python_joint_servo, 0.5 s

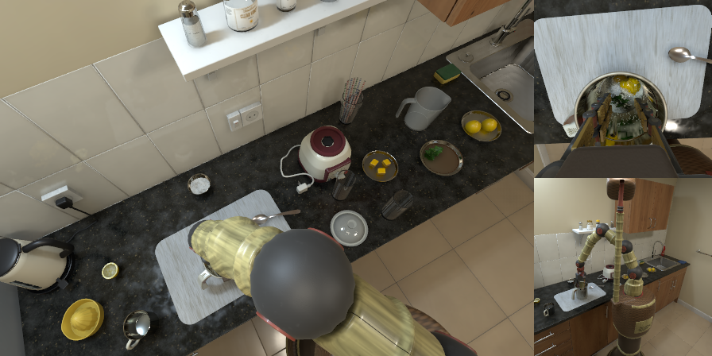R joints -43 26 26 99 0 29 30, 425 371 115, 0 0 -100, 24 -97 0, 47. Torso joints 404. Base. Camera 226 237 1062, 42 -5 -90, -23 -97 -5
arm.servo_j([-0.755, 0.446, 0.447, 1.736, -0.002, 0.512, 0.519])
arm.gripper.move(0.047)
torso.move(0.404)
base.move(0.000, 0.000, 0.000)

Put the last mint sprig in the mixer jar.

arm.servo_j([-0.754, 0.419, 0.436, 1.745, -0.002, 0.539, 0.518])
